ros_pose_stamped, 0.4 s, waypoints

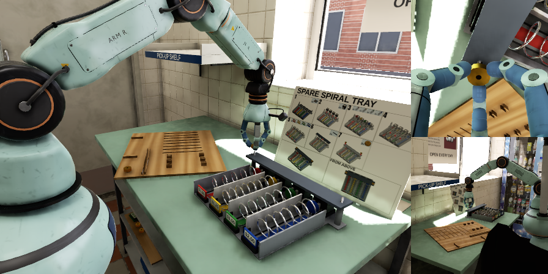R 616 70 111, 0 0 -100, -99 15 0, 22, tips 0 -19 146, 16 9 146, -17 9 146. Base. Camera 15 -530 451, 51 78 -35, 83 -55 0
pose: {position: {x: 0.6165, y: 0.0704, z: 0.1110}, orientation: {x: -0.651, y: 0.759, z: -0.001, w: 0.002}}
gripper: {position: 0.0218}
thumb: {thumb_x: 0.0000, thumb_y: -0.0194, thumb_z: 0.1464}
index: {index_x: 0.0161, index_y: 0.0087, index_z: 0.1458}
middle: {middle_x: -0.0165, middle_y: 0.0094, middle_z: 0.1462}
base: {forward: 0.0000, left: 0.0000, turn_left: 0.000}

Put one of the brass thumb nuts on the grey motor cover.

pose: {position: {x: 0.6158, y: 0.0703, z: 0.1006}, orientation: {x: -0.650, y: 0.760, z: -0.002, w: 0.002}}
gripper: {position: 0.0063}
thumb: {thumb_x: 0.0000, thumb_y: -0.0108, thumb_z: 0.1429}
index: {index_x: 0.0076, index_y: 0.0020, index_z: 0.1415}
middle: {middle_x: -0.0070, middle_y: 0.0028, middle_z: 0.1417}
base: {forward: -0.0001, left: 0.0002, turn_left: 0.000}
